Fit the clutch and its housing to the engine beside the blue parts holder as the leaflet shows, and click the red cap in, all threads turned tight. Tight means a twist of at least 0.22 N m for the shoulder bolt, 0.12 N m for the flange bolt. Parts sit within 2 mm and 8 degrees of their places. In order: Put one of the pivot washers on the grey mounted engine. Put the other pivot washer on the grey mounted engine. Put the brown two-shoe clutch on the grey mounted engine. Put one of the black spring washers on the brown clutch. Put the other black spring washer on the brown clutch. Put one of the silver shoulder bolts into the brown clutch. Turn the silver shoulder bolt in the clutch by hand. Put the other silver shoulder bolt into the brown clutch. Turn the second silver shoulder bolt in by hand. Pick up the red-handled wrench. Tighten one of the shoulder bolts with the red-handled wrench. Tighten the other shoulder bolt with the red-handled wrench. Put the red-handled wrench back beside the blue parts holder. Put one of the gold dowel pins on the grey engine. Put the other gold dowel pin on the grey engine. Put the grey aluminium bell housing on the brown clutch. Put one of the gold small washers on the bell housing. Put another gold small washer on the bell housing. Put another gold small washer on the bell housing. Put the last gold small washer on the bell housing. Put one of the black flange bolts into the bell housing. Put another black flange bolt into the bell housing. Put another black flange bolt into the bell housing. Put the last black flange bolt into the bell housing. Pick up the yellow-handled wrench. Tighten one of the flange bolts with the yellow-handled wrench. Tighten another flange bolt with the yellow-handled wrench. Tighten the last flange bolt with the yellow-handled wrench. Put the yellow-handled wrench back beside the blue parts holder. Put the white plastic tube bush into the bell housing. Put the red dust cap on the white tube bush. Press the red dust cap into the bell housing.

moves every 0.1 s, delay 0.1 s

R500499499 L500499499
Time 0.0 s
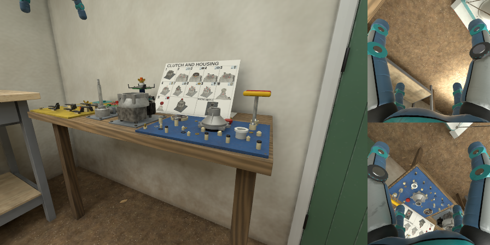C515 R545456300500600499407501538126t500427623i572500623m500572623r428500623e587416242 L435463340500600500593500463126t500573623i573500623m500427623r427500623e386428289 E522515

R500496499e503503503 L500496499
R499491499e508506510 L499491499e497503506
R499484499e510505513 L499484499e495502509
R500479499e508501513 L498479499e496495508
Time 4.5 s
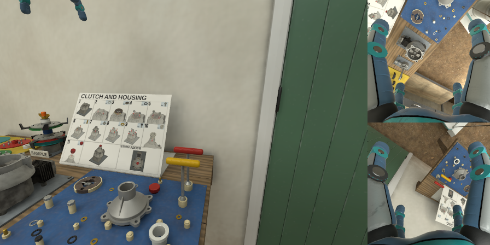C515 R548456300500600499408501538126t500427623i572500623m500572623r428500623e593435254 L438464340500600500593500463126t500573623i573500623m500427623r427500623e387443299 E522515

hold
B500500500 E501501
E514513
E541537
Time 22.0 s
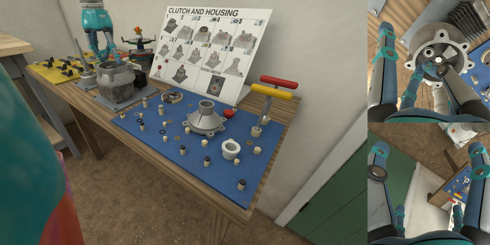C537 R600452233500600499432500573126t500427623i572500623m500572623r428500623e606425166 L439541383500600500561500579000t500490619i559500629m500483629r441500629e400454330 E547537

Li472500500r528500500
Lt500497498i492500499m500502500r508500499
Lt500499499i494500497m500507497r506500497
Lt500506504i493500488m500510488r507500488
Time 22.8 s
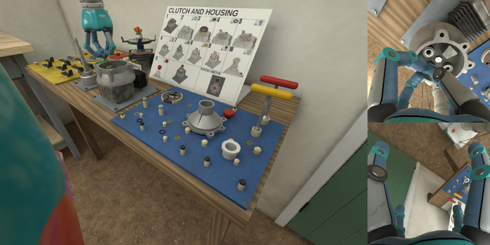C537 R600452233500600499432500573126t500427623i572500623m500572623r428500623e606425166 L439541383500600500561500579000t500494621i513500600m500484603r487500600e400454330 E547537

Lt500503502i504500495r496500495
Li502500498m500498497r498500498
L500498499
L503496495m500499497
L507493490500501500500
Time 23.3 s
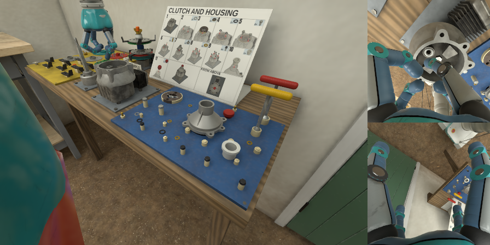C537 R600452233500600499432500573126t500427623i572500623m500572623r428500623e606425166 L439541383500600500561500579005t500500624i519500591m500481592r481500591e400454330 E547537

L514494480500503499500
L521496472500504499500
L524498468500504500500
L522499470500504500500
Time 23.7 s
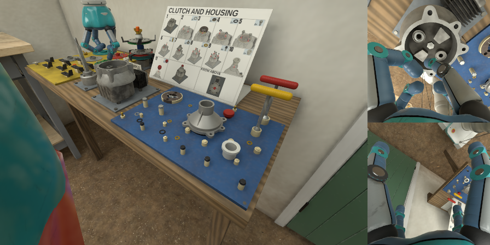C537 R600452233500600499432501573126t500427623i572500623m500572623r428500623e606425166 L445539375501600500564500577006t500500624i519500591m500481591r481500591e399452329 E547537

L518501475500503500500
L516502478500503500500
L518505475499503500500
L521509471499504500500
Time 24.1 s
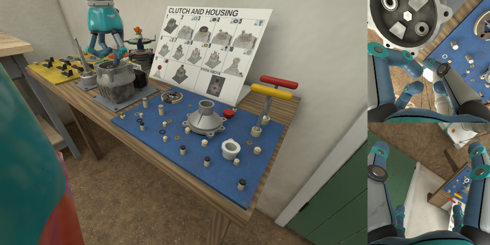C537 R600452233500600499432501573126t500427623i572500623m500572623r428500623e606425166 L453540364500600500568500573006t500500624i519500591m500481591r481500591e399452328 E547537

L522518470500505500500
L521528471500505499500
L516534478500505499500
L510534486500504500500e517515515
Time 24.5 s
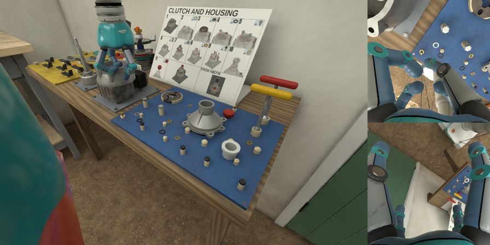C537 R600452233500600499432500573126t500427623i572500623m500572623r428500623e606425166 L462548352500600500573500569006t500500624i519500591m500481591r481500591e403456333 E547537

L504527493500503500500
L502516498
L499509499500501500500
L499504500
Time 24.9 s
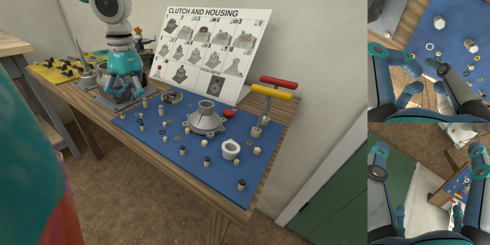C537 R600452233500600499432500573126t500427623i572500623m500572623r428500623e606425166 L465560348500600500576500565006t500500624i519500591m500481591r481500591e408461337 E547537

hold
hold
hold
L501505500
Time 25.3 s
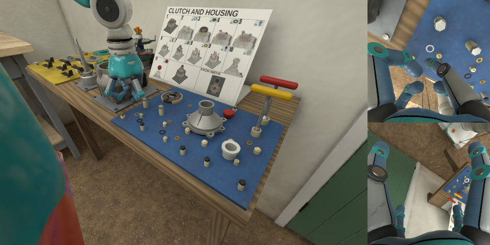C537 R600452233500600499432500573126t500427623i572500623m500572623r428500623e606425166 L465561348500600500576500565006t500500624i519500591m500481591r481500591e409462338 E547537

L501512500
L501518500
L501521501
L501517500
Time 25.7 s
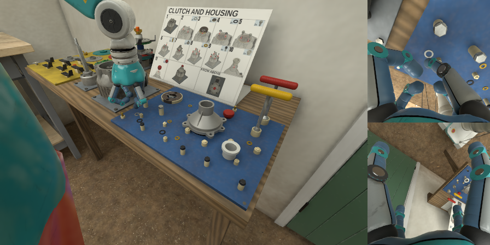C537 R600452233500600499432500573126t500427623i572500623m500572623r428500623e606425166 L466567348500600500576500565006t500500624i519500591m500481591r481500591e411465339 E547537

L500511500
L500504499
hold
Lt500501500
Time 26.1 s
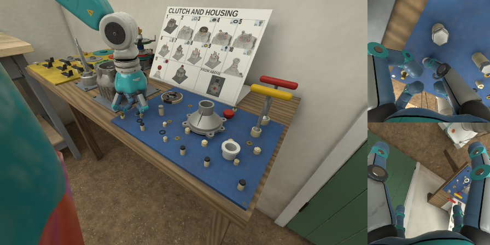C537 R600452233500600499432500573126t500427623i572500623m500572623r428500623e606425166 L466572348500600500576500565005t500499623i519500591m500481591r481500591e413468341 E547537

hold
L499500500t500502500
L500500501
L500499502
L502499504
L503499506
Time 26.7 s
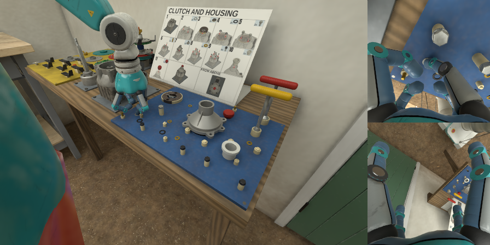C537 R600452233500600499432500573126t500427623i572500623m500572623r428500623e606425166 L466572349500600500576500565006t500499622i519500591m500481591r481500591e413469341 E547537

L503499505t500501501
L502499503
hold
Lt500502502
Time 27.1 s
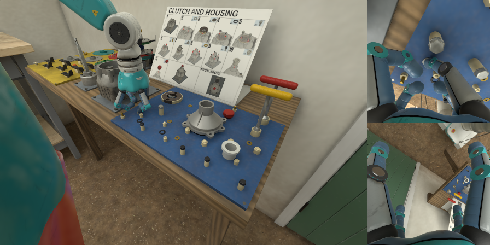C537 R600452233500600499432500573126t500427623i572500623m500572623r428500623e606425166 L467572351500600500576500565005t500499622i519500591m500481591r481500591e414469341 E547537

L500499500
Lt500503502
L500499500
L500494500
L500488500
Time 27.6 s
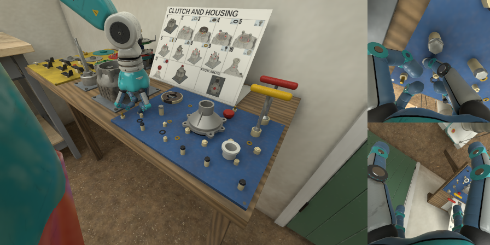C537 R600452233500600499432500573126t500427623i572500623m500572623r428500623e606425166 L467572351500600500576500565006t500500623i519500591m500481591r481500591e414469341 E547537

L500479499t500501500
L500470499t500499499
L499462499
L499458500
